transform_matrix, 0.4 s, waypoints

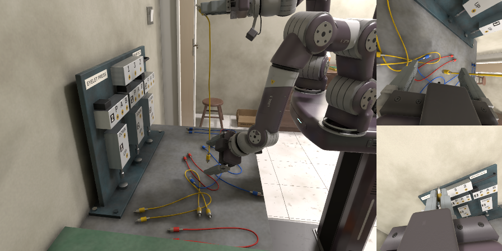R 496 141 588, 100 2 -8, 0 -97 -26, 12. L 459 233 139, 64 -44 -63, 0 -82 57, 94. Base. Camera 426 961 592, 13 -90 -42, -99 -14 0
right matrix: 0.084 -0.001 0.996 0.496 -0.255 -0.967 0.020 0.141 0.963 -0.255 -0.082 0.588; gripper: 0.012
left matrix: 0.770 0.004 0.638 0.459 0.367 -0.821 -0.438 0.233 0.522 0.572 -0.633 0.139; gripper: 0.094
base: 0.000 0.000 0.000

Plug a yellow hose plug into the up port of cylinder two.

right gripper: 0.000
left matrix: 0.770 0.004 0.638 0.459 0.367 -0.820 -0.438 0.233 0.522 0.572 -0.633 0.139
